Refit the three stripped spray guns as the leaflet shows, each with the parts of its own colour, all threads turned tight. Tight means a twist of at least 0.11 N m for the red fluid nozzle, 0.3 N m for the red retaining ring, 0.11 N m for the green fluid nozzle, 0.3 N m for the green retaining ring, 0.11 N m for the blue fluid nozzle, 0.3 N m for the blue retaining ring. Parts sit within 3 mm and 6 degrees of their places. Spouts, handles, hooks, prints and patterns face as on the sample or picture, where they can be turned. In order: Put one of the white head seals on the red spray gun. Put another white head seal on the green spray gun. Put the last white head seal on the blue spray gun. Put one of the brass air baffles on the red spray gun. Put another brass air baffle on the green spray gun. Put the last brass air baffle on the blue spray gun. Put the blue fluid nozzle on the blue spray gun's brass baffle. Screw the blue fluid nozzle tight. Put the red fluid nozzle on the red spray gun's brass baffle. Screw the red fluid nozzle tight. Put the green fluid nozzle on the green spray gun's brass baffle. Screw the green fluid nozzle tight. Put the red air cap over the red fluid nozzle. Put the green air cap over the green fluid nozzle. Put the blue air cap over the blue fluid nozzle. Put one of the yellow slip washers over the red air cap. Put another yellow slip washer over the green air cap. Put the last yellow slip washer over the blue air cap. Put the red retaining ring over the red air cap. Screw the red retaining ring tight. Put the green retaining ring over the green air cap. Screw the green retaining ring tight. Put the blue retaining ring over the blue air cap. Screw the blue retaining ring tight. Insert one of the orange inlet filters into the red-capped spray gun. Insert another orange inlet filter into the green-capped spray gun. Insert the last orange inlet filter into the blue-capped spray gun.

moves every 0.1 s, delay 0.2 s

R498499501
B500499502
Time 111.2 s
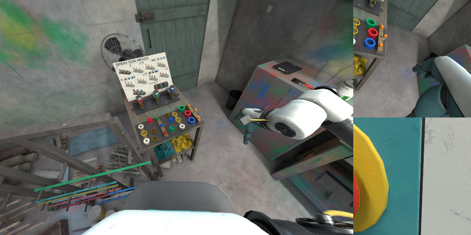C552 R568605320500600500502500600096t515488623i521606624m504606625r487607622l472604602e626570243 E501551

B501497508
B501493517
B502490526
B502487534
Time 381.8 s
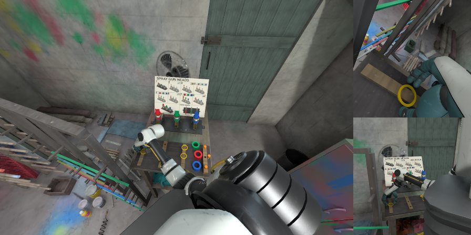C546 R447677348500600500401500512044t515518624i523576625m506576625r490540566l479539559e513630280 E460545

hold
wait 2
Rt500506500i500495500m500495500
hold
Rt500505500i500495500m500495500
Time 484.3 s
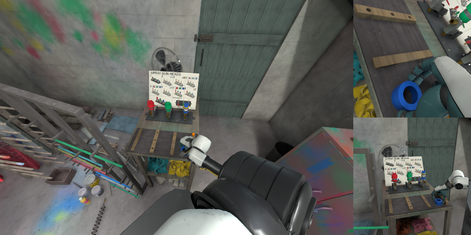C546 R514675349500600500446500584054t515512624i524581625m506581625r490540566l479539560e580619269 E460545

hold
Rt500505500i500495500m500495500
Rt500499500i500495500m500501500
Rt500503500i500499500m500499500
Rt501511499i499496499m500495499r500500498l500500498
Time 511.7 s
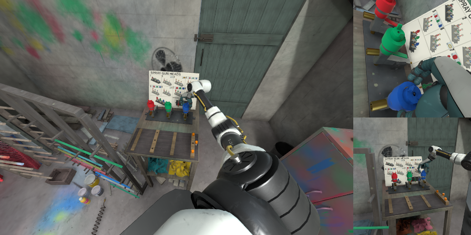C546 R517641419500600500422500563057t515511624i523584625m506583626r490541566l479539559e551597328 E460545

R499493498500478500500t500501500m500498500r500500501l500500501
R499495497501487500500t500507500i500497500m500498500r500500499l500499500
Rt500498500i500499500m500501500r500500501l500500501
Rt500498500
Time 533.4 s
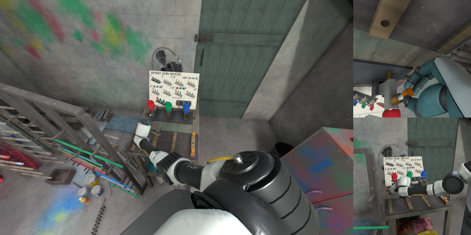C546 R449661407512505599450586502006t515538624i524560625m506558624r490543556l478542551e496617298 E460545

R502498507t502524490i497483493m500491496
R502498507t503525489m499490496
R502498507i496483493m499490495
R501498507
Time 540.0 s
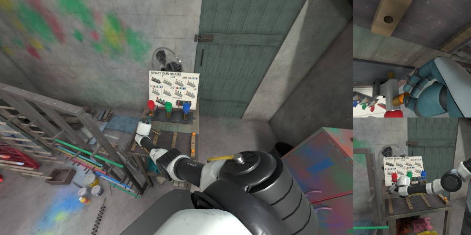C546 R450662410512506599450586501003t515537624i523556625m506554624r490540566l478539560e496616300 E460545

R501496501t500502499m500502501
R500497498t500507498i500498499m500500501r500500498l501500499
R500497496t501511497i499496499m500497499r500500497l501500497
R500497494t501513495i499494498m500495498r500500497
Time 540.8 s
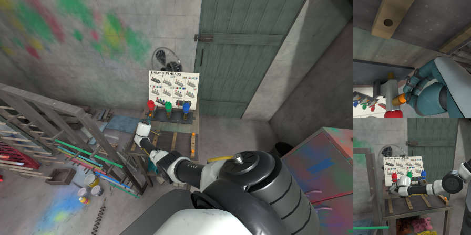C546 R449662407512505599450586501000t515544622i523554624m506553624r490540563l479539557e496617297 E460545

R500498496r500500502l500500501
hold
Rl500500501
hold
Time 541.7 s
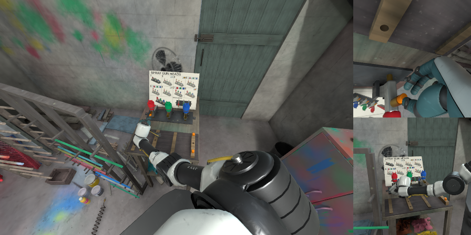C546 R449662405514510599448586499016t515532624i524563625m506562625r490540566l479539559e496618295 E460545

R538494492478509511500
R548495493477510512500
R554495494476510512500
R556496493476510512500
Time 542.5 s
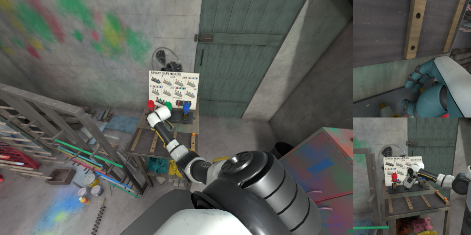C546 R481662398522566572423557472018t515530624i524564625m506563625r490540566l479539559e524623303 E460545

R556499480475510512500
R556500478476510512500
R556501477475511512500
R555501477475511512500
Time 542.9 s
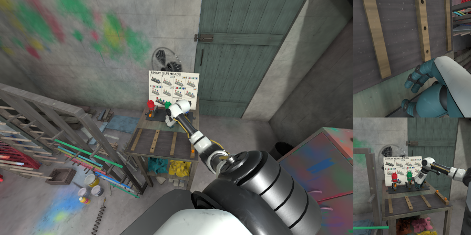C546 R502663391517588544412534467018t515530624i524564625m506563625r490540566l479539559e551617309 E460545

R553501479477510511500
R547501481480509510500
R537501485484508508500
R524501490489506506500
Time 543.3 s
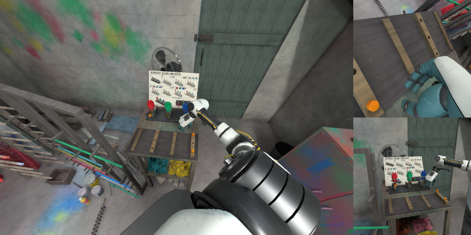C546 R522664381506599514405510472018t515530624i524564625m506563625r490540566l479539559e573603312 E460545

R512500494494503503500
hold
hold
hold
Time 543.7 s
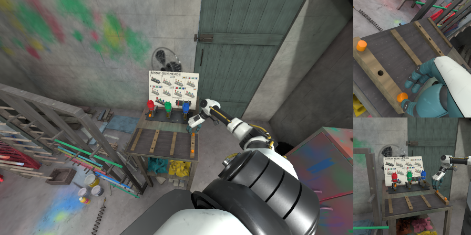C546 R530665377500600500403500477018t515530624i524564625m506563625r490540566l479539559e578599312 E460545

hold
hold
R499499500
hold
hold
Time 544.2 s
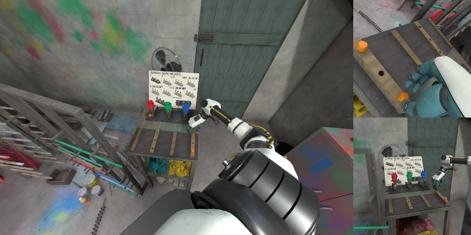C546 R530665377500600500403500477018t515530624i524564625m506563625r490540566l479539559e578599312 E460545

hold
R500503499
R500509499
R500512499
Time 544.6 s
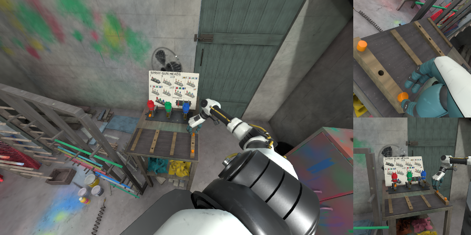C546 R530666377500600500403500477018t515530624i524564625m506563625r490540566l479539559e577599312 E460545

R500510499
R500505499
hold
R499499499
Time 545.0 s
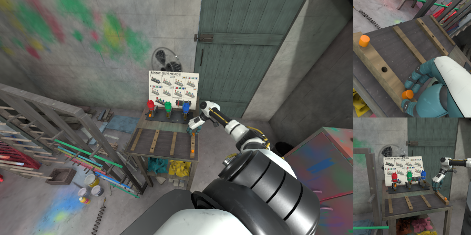C546 R530670377500600500403500477018t515530624i524564625m506563625r490540566l479539559e575602312 E460545

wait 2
Rt500505500i500495500m500495500
hold
Rt500505500i500495500m500494500
Rt499500500i500495500
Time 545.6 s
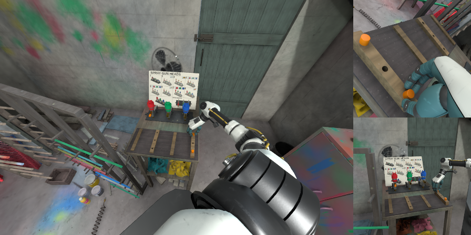C546 R530670377500600500403500477012t515533624i524560625m506560626r490540566l479539559e574602312 E460545

Rt500506498i499497499m500497498
Rt501518494i498493497m499493496r500500498l500500498
Rt503528488i497489495m499488493r500500497
Rt504529487i497487494m499487493r500500497l501500497
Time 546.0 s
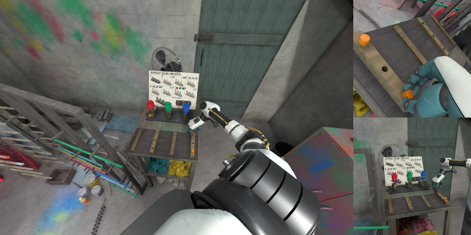C546 R530670377500600500403500477009t515535624i524558625m506558625r490540566l479539559e574602312 E460545

Ri498486494m500486493r500500497
Rt503526488r500500497l501501498
Rr500500497l500500498
Rr500500497l500500498
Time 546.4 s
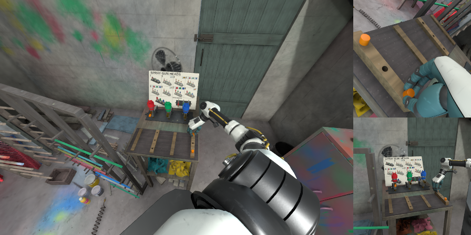C546 R530670377500600500403500477006t516537624i525558625m507558625r490540562l479540556e574602312 E460545

hold
R500497499m498485492r500501497l500501498
R499492499
R499484499501499499500
R499475499503499499500r499501499l500501498
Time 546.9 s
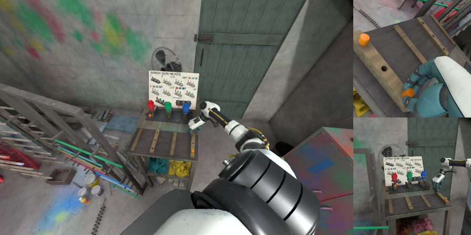C546 R530670377500600500403500477006t516537623i525558625m507559625r491540558l479540553e575602312 E460545

R498469500505499498500
R491471502510497496500
R482476506516495493500r500502499
R474485510522494491500
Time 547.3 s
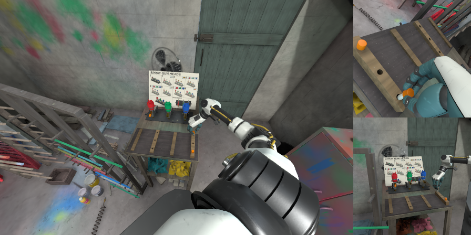C546 R530661378502600505403503476006t516537623i525558625m507559625r490541557l478541551e582595312 E460545

R469492513525493490500
R467499514526493490500
R466501515527493490500
R467503514527493489500
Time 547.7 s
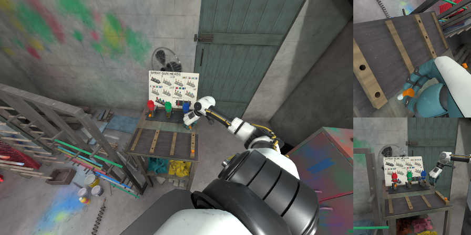C546 R521656383512593534407522472006t516537623i525558625m507559625r490543556l478542551e577603309 E460545

R468504513527492489500
R468505512527492489500
R468506510527493489500
R468507509527493489500
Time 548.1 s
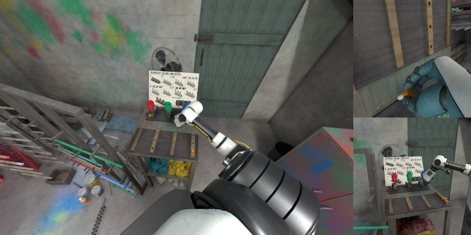C546 R508657390518573565414544475006t516537623i525558625m507559625r490543556l478542551e558621300 E460545

R468508508527493488500
R468509507527492488500
R468509507527492488500
R470510507526492489500
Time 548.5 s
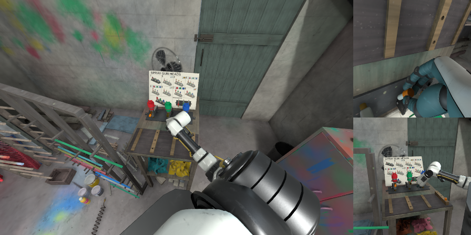C546 R496658395520543588423563486006t516537623i525558625m507559625r490543556l478542551e539630288 E460545

R473509506524493490500
R478508506519494492500
R484506505513496494500
R491503503507497497500t503525489
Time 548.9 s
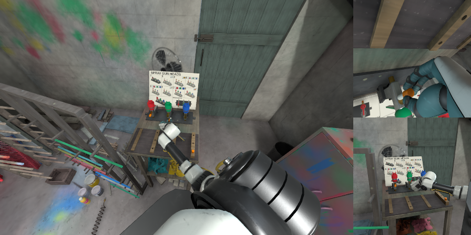C546 R485660399515509598433575503006t516537623i525558625m507559625r490543556l478542551e528632282 E460545

hold
R500499499
hold
hold
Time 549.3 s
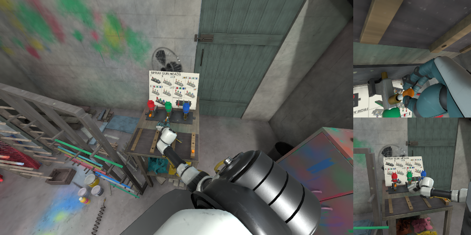C546 R482661400512500599436577507006t516537624i525558625m507558625r490543556l478542551e527632282 E460545

hold
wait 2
R500498500499499500500
R500497502
R500497504
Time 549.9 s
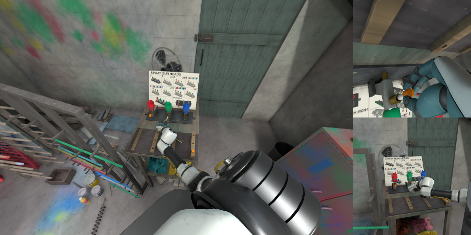C546 R482662400511501599436577507006t516537624i525558625m507558625r490543556l478542551e527632283 E460545

R500498505
R500499505
R500498505
R500498505
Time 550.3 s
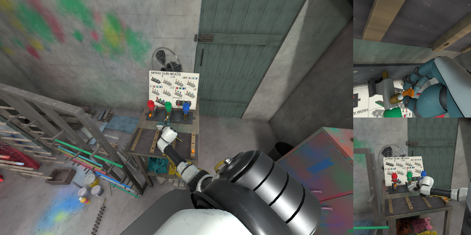C546 R482661402511501599436577506006t516537624i525558625m507558625r490543556l478542551e527632284 E460545

R501498506
R501498507
R501498507
R501498508t504525489i496485494m498485492
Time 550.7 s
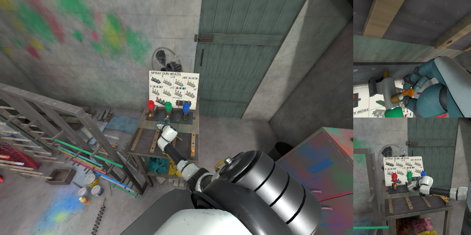C546 R483661404511501599436577506006t516537624i525558625m507558625r490543556l478542551e526631286 E460545

R501498508
R501498508
R501498507t503525489i495484493m500489494
R501498507i495483493m501492496
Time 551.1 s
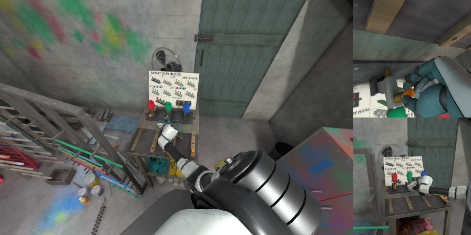C546 R483661407511501599436577506003t517538623i526559625m504553623r490543556l478542551e526630289 E460545

R501498507
R501499507
R501499506t500524490i495481492m500494497
R500499499
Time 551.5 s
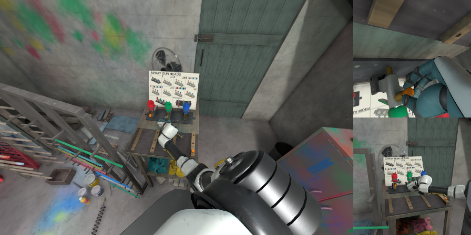C546 R483661409511501599436576506003t519538623i525560625m506552623r490543556l478542551e526630291 E460545

hold
hold
Rt498524489i497479491m501496498
hold
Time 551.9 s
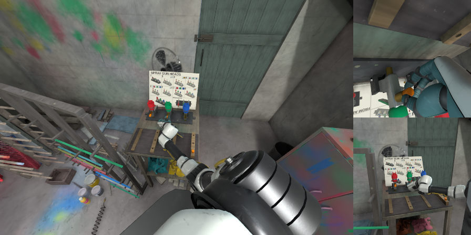C546 R483661408511501599436577506003t519538624i523561626m505552623r490543556l478542551e526630290 E460545

hold
Rt498515495i498487496m500498499
Rt499503499i500498499m500500499
Rt500498500i499502500m500502500
Rt500497500i499504500m500504500
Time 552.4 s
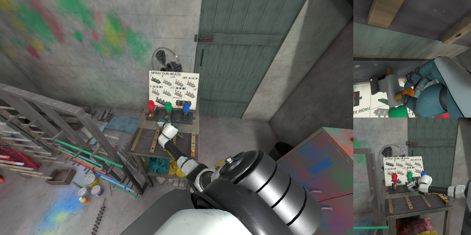C546 R483661409511501599436577506004t519537624i524562626m505552623r490543556l478542551e526630290 E460545

Rt500496500i499503500m500504501
Ri500502500m500504501
Ri500499500m500504501
R500499499
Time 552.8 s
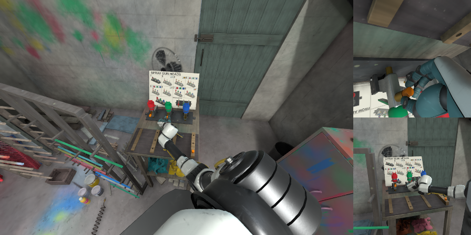C546 R483661409511501599436577506012t519533624i523566626m505555623r490543556l478542551e526630290 E460545

hold
hold
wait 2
R499497488496500500500
R500496477490499500500
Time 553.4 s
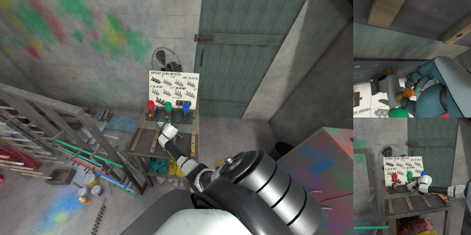C546 R483661409511501599436577506013t519533624i523564626m505558623r490543556l478542551e526630290 E460545

R507496467483499500500
R515495464477498501500t499499500m500502500r500499502l500499501
R523495463473498501500t498498500m500503501l500499503
R527495465470497501500t497498501i501499500m501504502r500498506l500498506
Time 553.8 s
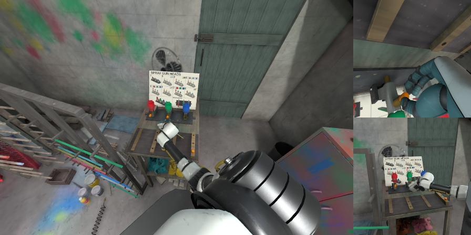C546 R486661398510521597436576490014t519533624i523564626m505558623r490542557l478541551e531632285 E460545

R530496466469497501500r500499504l501499505
R531496466469497501500m501502501l500500502
R532497465469498500500t499500500r500500502l500500502
R533497463468498500500m500501500
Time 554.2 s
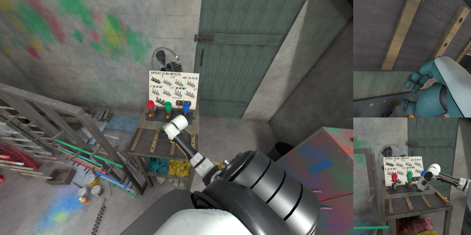C546 R496662384505557582436565459017t516531625i524564626m506562625r490541562l478540556e547629290 E460545

R534498462468498500500r500500502
R534499461468498500500r500500502l501500502
R535500459468498501500r500500502
R534501458469498501500
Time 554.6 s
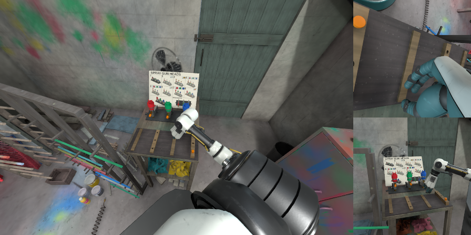C546 R509663368502585552438542434018t515531625i524563626m506563625r490541564l478539558e568617299 E460545

R534501459470499501500r500500501
R531501463472499500500
R524501471477499500500
R517502479483499500500
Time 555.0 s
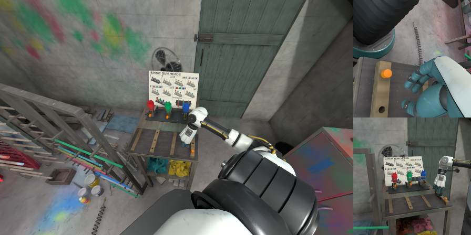C546 R521664351500599516440513421018t515531625i524563626m506563625r490541566l479539560e582602304 E460545

R509501489491500500500
hold
hold
hold
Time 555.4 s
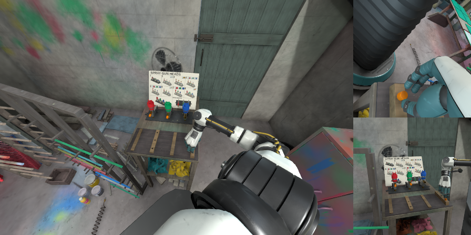C546 R526665345500600501440500420018t515531625i524563626m506563625r490541566l479539560e584600305 E460545

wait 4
R499505499
R500510499
R500512498
R500510499
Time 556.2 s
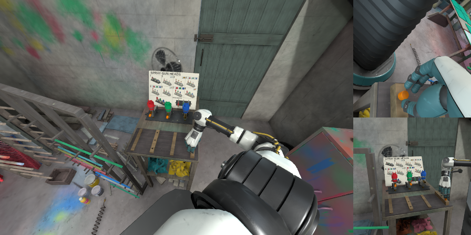C546 R526667345500600500440500420018t515531625i524563626m506563625r490541566l479539560e583602304 E460545

R499506499
hold
hold
hold
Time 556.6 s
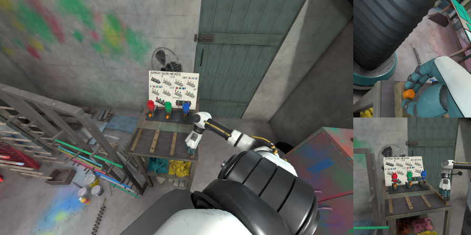C546 R526670345500600500440500420018t515531625i524563626m506563625r490541566l479539560e581604303 E460545

hold
Rt500506500i500493500m500495500
hold
Rt500506500i500493499m500495500
Rt500505498i499496498m500498499
Rt502517494i498491497m500493497r500500498l500500498
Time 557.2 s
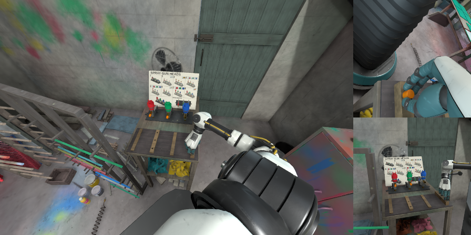C546 R526670345500600501440500420010t515534625i524558626m506560626r490541566l479539560e581604303 E460545

Rt503527488i497487495m499489494r500500497
Rt504530487i497485494m499487493l501500497
Ri497484493m499486493r500500497
Rt503527488r500500497l501501498
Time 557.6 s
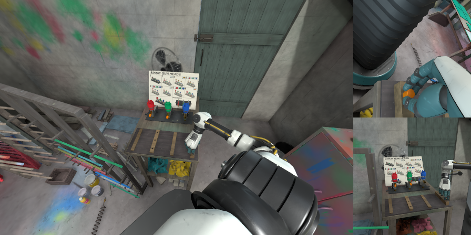C546 R526670345500600500440500420006t515537624i524557626m506559625r490541563l479539557e581604303 E460545

Ri496485494r500500497l500500498
Rr500500497l500500498
hold
R499495499r500501497l500501498
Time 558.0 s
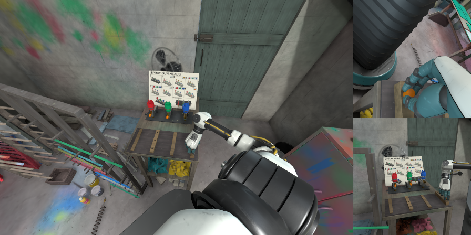C546 R526670345500600501440500420005t515537624i525556625m506559625r490541560l479540555e581604303 E460545

R499489499
R499481500502500500500
R499474501503500500500r499501499l500501498
R498472506507500499500
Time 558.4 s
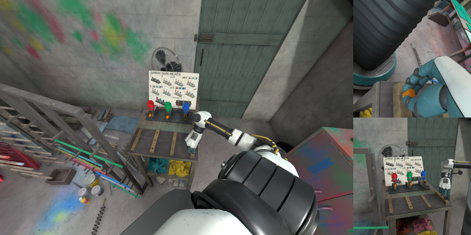C546 R526667345500600501440501420005t515537624i525556625m506559625r490541557l479541553e584601304 E460545

R494476514513500498500
R491485523520500497500
R488494530525500497500
R487501534528500497500
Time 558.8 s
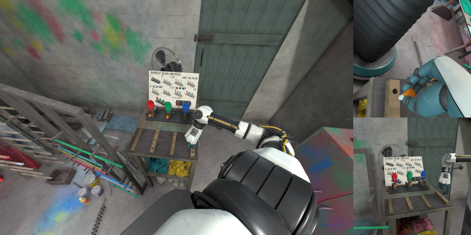C546 R525658351502598517440515421005t515537624i525556625m506559625r490542556l478542551e589592307 E460545

R486506536529500497500
R487507536529500497500
R488508535529500496500
R489507532529500496500
